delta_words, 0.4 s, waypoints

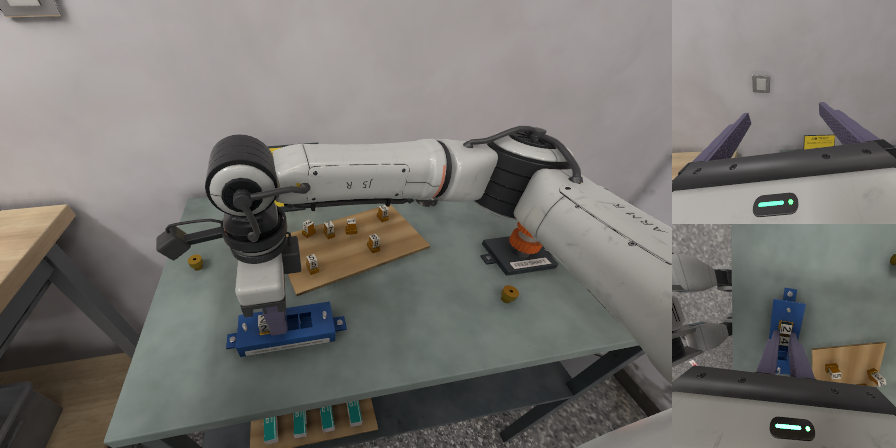R -90 408 241, 0 100 1, -17 -1 98, 17. L -386 -8 212, -2 7 100, 97 -22 3, 128. Base. Head -20 41. Camera 454, 0 66 75, 100 0 0

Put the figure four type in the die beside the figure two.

R down 2 open 15 L left 1 down 1 near 1 B500500500 E500500
